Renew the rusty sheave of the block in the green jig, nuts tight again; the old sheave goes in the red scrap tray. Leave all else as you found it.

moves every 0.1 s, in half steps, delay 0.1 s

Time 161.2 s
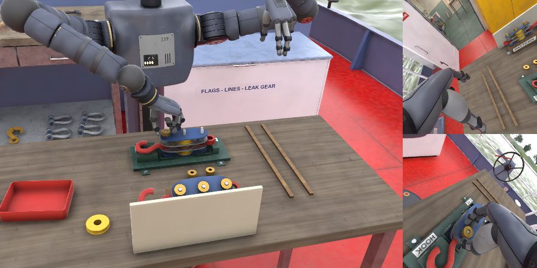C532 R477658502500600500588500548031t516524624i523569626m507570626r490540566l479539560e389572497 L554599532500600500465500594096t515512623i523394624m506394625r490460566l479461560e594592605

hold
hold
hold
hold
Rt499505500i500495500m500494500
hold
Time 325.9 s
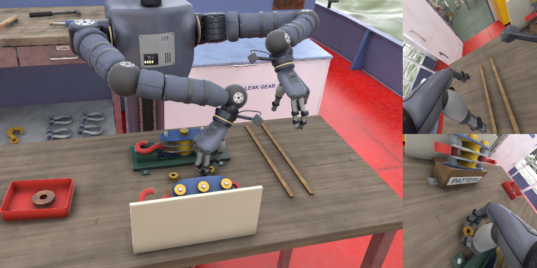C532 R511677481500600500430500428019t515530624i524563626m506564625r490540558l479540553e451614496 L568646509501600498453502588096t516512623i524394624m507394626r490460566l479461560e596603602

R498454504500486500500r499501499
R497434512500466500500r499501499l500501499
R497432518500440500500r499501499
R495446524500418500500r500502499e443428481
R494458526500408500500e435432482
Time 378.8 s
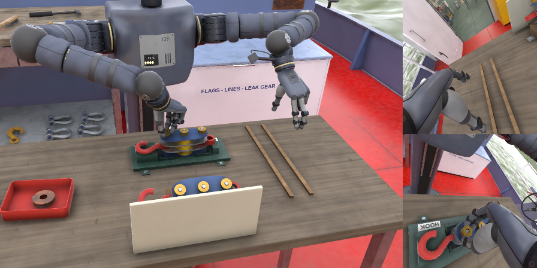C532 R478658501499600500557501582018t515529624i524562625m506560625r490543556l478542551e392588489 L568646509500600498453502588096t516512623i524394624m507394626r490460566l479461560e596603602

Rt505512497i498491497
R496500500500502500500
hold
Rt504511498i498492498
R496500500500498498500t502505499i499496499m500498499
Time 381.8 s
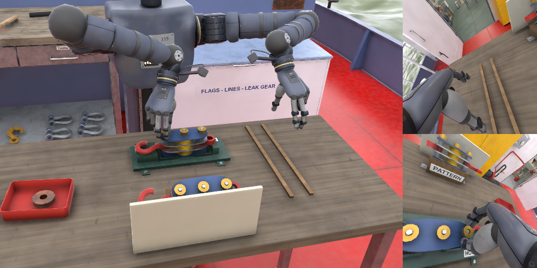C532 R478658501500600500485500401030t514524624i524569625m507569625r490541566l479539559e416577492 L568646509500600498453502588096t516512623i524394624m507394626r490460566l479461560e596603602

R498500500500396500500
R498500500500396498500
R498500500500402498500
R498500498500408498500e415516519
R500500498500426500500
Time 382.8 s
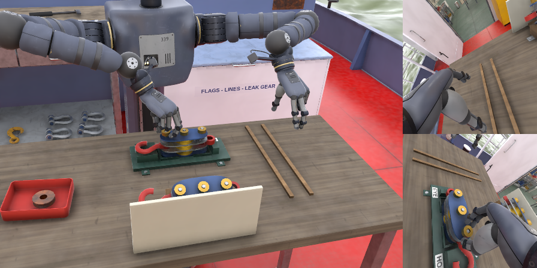C532 R477658501500600500591500459030t514524624i524569625m507569625r490541566l479539559e380583495 L568646509500600498453502588096t516512623i524394624m507394626r490460566l479461560e596603602

hold
Rt500504500i500495500m500495500
Rt500504500i500495500m500495500
Rt500499500i499495500m499500500
R500500500t500503499i499499499m500498499
Rt501509498i499497499m500496498r500500498l500500498
Rt501511497i499496498m500495498r500500497
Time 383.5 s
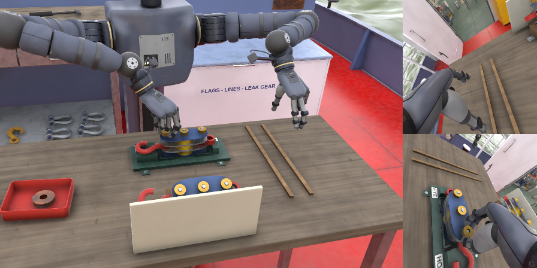C532 R477658501500600500591500459022t515528624i524564625m506564625r490541566l479539559e380583495 L568646509501600498453502588096t516512623i524394624m507394626r490460566l479461560e596603602

R498500500500512500500t501509498l501500497
R500500500500542502500t501509498i499495499m500495499r500500497
R500500500500574502500m500494498r500500497l501501498
R500500500500594500500l500500498e583484483
R500500500500602500500t500510497i499494498r500500497l500500498
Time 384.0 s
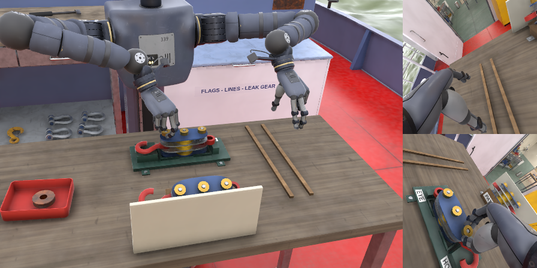C532 R477658501500600500570500428020t515529624i524564626m507564625r490540561l479540555e386582493 L568646509501600498453502588096t516512623i524394624m507394626r490460566l479461560e596603602

R500500500500604500500t501512497m499494498l500500498e618476495
R500500498498606500500t501513496i499493498m499493497r500501497l500501498
R500500498498606502500r500501497l500501498
R500500498500606502500t502514496m500494498l500501498
R498500498500606500500r500501498e578508509
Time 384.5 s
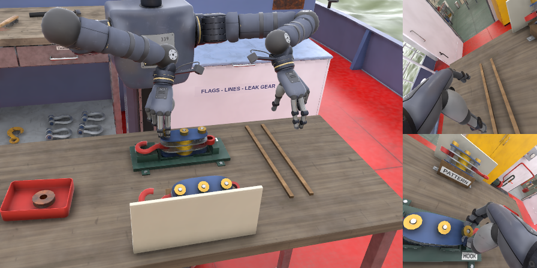C532 R477658501500600500481500402019t514529624i524563625m506563625r490541557l478541552e414579491 L568646509501600498453502588096t516512623i524394624m507394626r490460566l479461560e596603602

R498500498500606500500
R498500498500606500500e548510507
R498500498502606500500r499501499l500501500e541494514
R498500498500606500500
R500500500500606500500
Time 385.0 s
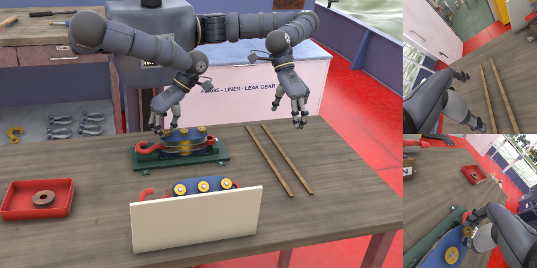C532 R477658501500600500408500460019t514529624i524562625m506563625r490542556l478542551e430580494 L568646509501600498453502588096t516512623i524394624m507394626r490460566l479461560e596603602

R498500498500606498500e498516492
R498500498500604498500
R498500500500604500500
R498500500500606500500
R498500498500606498500
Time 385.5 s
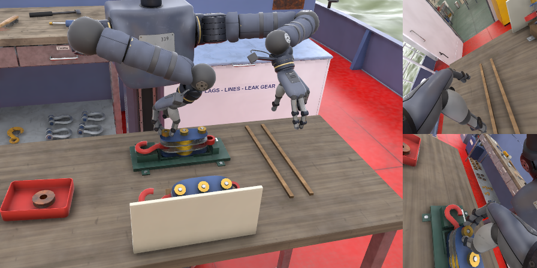C532 R478658501499600500415500553019t514529624i524563625m506563625r490543556l478542551e429584492 L568646509500600498453502588096t516512623i524394624m507394626r490460566l479461560e596603602

R498500498500604498500
R498500500500604500500
R498500500500604500500
R498500500500604498500
R498500500498606498500
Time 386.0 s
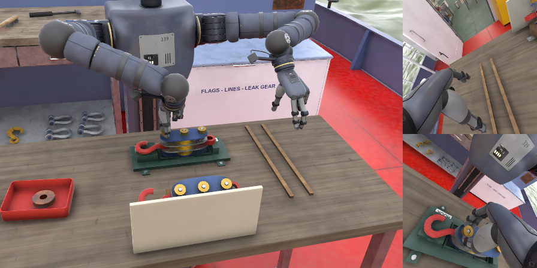C532 R477658501499600500496500600018t514530624i524563625m506563625r490543556l478542551e413585489 L568646509500600498453502588096t516512623i524394624m507394626r490460566l479461560e596603602

R498500500498606500500
R498500500500604500500t504513497
R500500500498604498500e434450534
R500500500498588498500
R498498500498550498500
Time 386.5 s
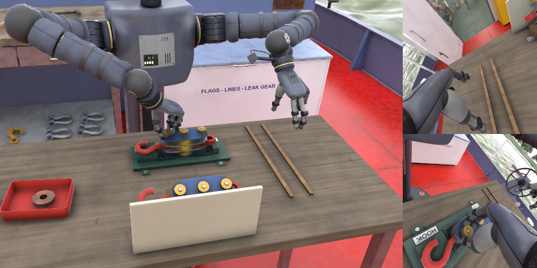C532 R477658501499600500579500561019t515530624i524563625m506563625r490543556l478542551e391578493 L568646509500600498453502588096t516512623i524394624m507394626r490460566l479461560e596603602

hold
R500500500
hold
R498500500500498500500t501508498i499495499m500496499
R500500500500496500500t500501500i500499500m500499500
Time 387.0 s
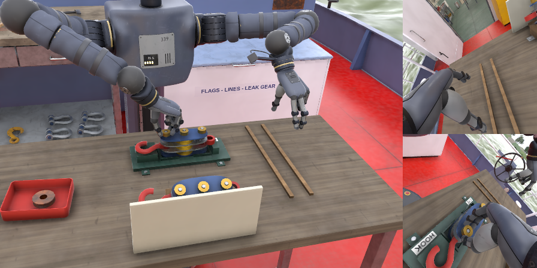C532 R477658501500600500587500550019t515530624i524563625m506563625r490543556l478542551e389573496 L568646509501600498453502588096t516512623i524394624m507394626r490460566l479461560e596603602

R500500500500492500500t500499500i500501500m500501500
R500500500500486500500t500497500i500502500m500503500
R498500500500472500500t500497500i500504500m500504500
R498500500500444500500t500496500i500505500m500505500r500499501l500499501
R500500500500418500500i499504500r501497503l500500503
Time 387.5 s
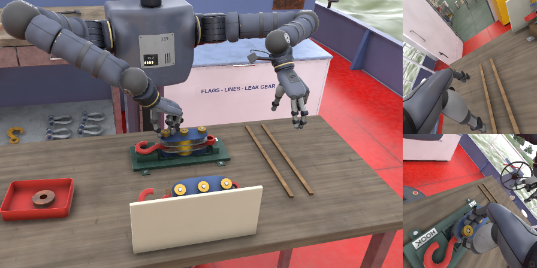C532 R477658501500600500577500564026t515526624i525567626m506567626r490543556l478542551e390576495 L568646509501600498453502588096t516512623i524394624m507394626r490460566l479461560e596603602

R502502500500402500500t500498500r500498506l500499504
R502502500500392500500l501498506
R502500502500390502500r500500503e595520487
R500498502500390502500r500500502l500500502
R500498502500388500500r500500502l500500502
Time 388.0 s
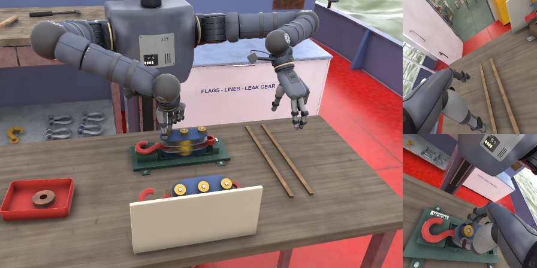C532 R478658501500600500494500600031t515524624i524570626m506570626r490540562l478540558e407586488 L568646509501600498453502588096t516512623i524394624m507394626r490460566l479461560e596603602

R498500500500388500500r500500502e582500509
R498502500498388502500r500500502
R500500500498388502500r500500502l501499501
R500500502498388500500r500500502
R500500500498390500500
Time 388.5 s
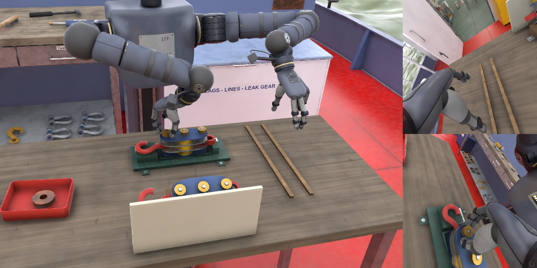C532 R477658501500600500411500546031t515524624i524570626m506570626r490540565l478539560e427586490 L568646509501600498453502588096t516512623i524394624m507394626r490460566l479461560e596603602

R498498500500390500500e519478515
R498500500500390500500
R500500500500390500500
R500500500500390500500
R500500500500390500500e464474500
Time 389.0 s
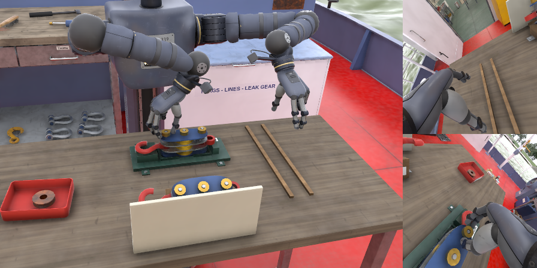C532 R478658501500600500415500448031t515524624i524570626m506570626r490540566l479539560e430582493 L568646509500600498453502588096t516512623i524394624m507394626r490460566l479461560e596603602

R498500500498390500500
R498500502498388500500
R498500502500388500500
R500498500500390500500
R500498498500390500500e386506499
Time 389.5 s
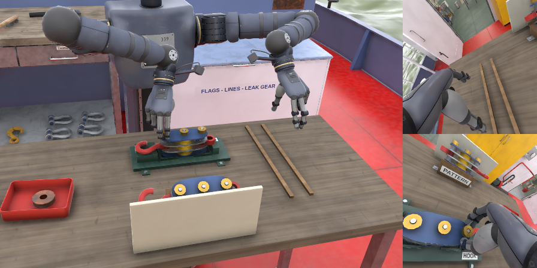C532 R477658501500600500501500400031t515524624i524570626m506570626r490540566l479539560e415578492 L568646509500600498453502588096t516512623i524394624m507394626r490460566l479461560e596603602

R498500498500390500500
R498500500500392500500
R500500500500400498500e401518516
R500500498502410498500e431496522
R500498496502442498500
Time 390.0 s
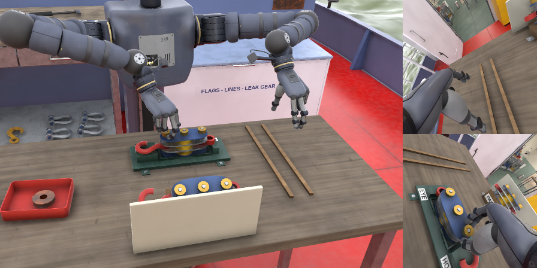C532 R477658501500600500583500444031t515524624i524570626m506570626r490540566l479539560e386582493 L568646509501600498453502588096t516512623i524394624m507394626r490460566l479461560e596603602

R502498496500478498500
hold
hold
Rt500503500i500496500m500497500
Rt500505500i500494500m500494500
Rt500505500i500494500
